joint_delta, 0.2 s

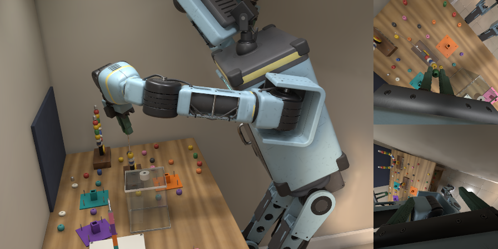R joints 162 -2 26 125 23 110 79, 31 -380 483, 35 0 -94, -77 -57 -28, 110. L joints 124 6 -97 69 -62 87 99, 503 -34 239, -20 -16 -97, -61 79 0, 17. Torso joints 450. Base. Camera 388 1282 765, -7 -93 -37, -99 10 -6

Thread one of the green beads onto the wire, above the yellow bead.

L486501493505490486498483 B500500500
